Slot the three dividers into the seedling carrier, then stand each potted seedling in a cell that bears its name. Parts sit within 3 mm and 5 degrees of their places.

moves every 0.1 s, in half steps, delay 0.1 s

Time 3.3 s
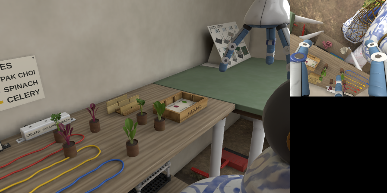C522 R563538375500600499434500425142t500418647i571541647m429541647e563452298

hold
B501496500
B504487498
B507475497
B511463495
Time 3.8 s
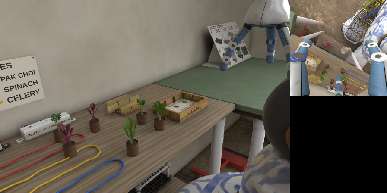C522 R565538380500600499433500425142t500418647i571541647m429541647e565452303

B514454494
B516447493
B516443493
B516441493
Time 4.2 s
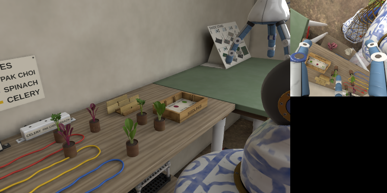C522 R575538398500600499432500426142t500418647i571541647m429541647e572452317

B516444493
B515448494
B513455495
B510465496
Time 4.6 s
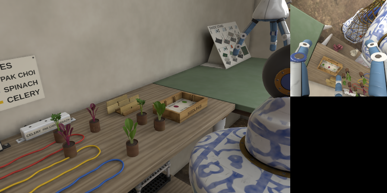C522 R589538422500600499431499428142t500418647i571541647m429541647e586452344

B507477497
B504489498
hold
hold
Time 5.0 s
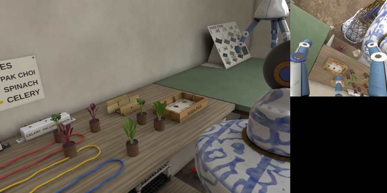C522 R593538428500600499430499428142t500418647i571541647m429541647e589452350

hold
hold
hold
hold
R488504504500504500500t500504500i496498500m504498500
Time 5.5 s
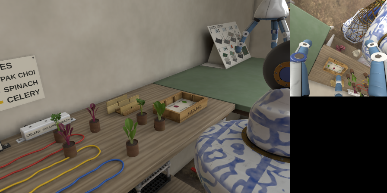C522 R592538428500600499430500428142t500418647i571541647m429541647e589452350

R474508507500510500500t500510500i492495500m508495500
R452514514500518500500t500512500i490494500m510494500
R435522520500524500500t500510500i491495500m509495500
R415528526500530500500t500507500i491495500m509495500
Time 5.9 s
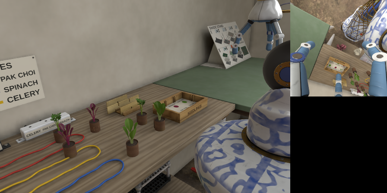C522 R587540429500600499425500434128t500428647i563536647m437536647e586452353

R404530528499534502500t500505500i491495500m509495500
R400532528501536503500t500505500i491495500m509495500
R401532529502536501500t500506500i491495500m509495500
R401532529502536501500t500507500i491495500m509495500
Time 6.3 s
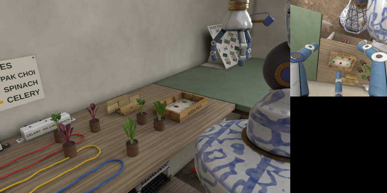C522 R565548436501600499410500457104t500437647i551529647m449529647e571450365

R399532530501538503500t500508500i490494500m510494500
R400532528501538503500t500508500i490494500m510494500
R401530529501536503500t500508500i490494500m510494500
R400530528501536503500t500508500i490494500m510494500
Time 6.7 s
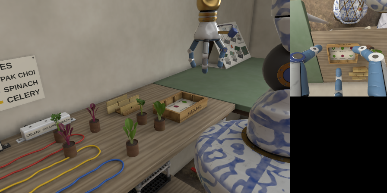C522 R543555442501600499401501484079t500447647i539523647m461522647e556453374

R399532530501536503500t500508500i489494500m511494500
R401532531501536503500t500511499i489494499m511494499
R401532531501536503500t500512499i489493499m511493499e421536528
R401530529501536503500t500512500i495497500m505497500
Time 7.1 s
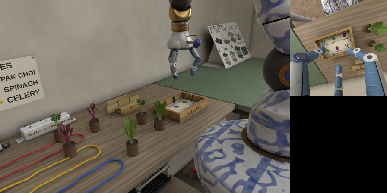C522 R525561448501600499400501508056t500456647i528516647m472516647e544457380

R400530528502536501500t500512500i496497500m504498500
R401532529502536501500t500511500i496498500m504498500
R401532529501536503500t500501499i497498499m503498499
R401530529501536503500t500505498i489494496m511494496
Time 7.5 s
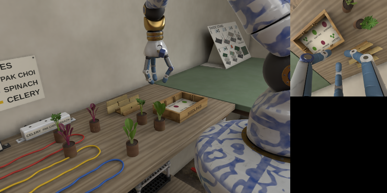C522 R500569455501600499407501538033t500473646i520512647m479512647e523471388

R403532530501536503500t500504500i499500500m501499500
R406534529501536503500t500503501i501501501
R410534528501534503500t500502501m496502502
R427534524501526503500t500502499i497498499m503498499
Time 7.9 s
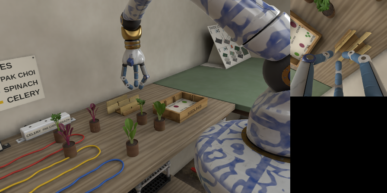C522 R480577461501600499421501561027t500476646i518510646m482510646e511486394

R447530516502516501500t500508497i489494495m511494495
R470520510501508503500t500501500i501501500m499501500
R487512506i505503502
Rt500497502m493504503
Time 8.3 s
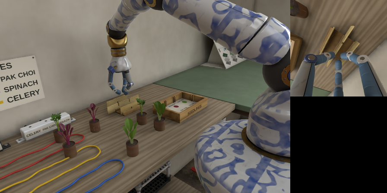C522 R470582464501600499428501570016t500481645i512507644m488507644e508493397

R500500500502500501500
hold
hold
hold
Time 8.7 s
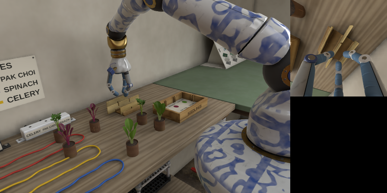C522 R470583464500600500428500570028t500478647i519511647m481511647e508493397

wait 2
R502506494t500505500i496497500m504498500e494502493
R505514491
R503526493t500505500i496497500m504497500
R503534499t500505500i495497500m505497500
